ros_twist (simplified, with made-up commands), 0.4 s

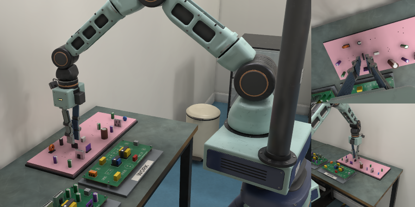R 586 151 48, 1 0 -100, 14 -99 0, 20. Base. Camera -236 931 630, 49 -78 -39, -85 -53 0

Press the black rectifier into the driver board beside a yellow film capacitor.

twist: {linear: {x: -0.001, y: -0.001, z: -0.015}, angular: {x: 0.00, y: 0.01, z: 0.01}}
gripper: {position: 0.020}
cmd_vel: {linear: {x: 0.000, y: 0.000}, angular: {z: 0.000}}
